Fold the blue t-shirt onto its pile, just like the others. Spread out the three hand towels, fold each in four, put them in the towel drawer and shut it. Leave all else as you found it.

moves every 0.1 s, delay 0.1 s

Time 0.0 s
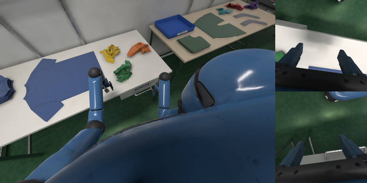C562 R547693350500600500411500454094e541648272 L436669342500600500411500454094e442635266 E472562

hold
E509497
E533491
E566481
E599473
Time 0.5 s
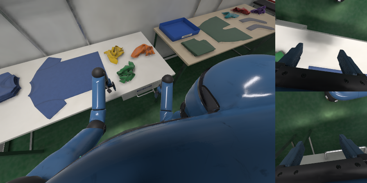C561 R556693346500600500408500461094e544648268 L445670346500600500408500461094e444635270 E477561

E621466
E628464
E619466
E596473
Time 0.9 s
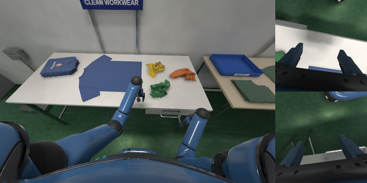C552 R604696301500600500401500511094e556651239 L507672355500600500401500511094e469638289 E506552

E562483
hold
hold
hold
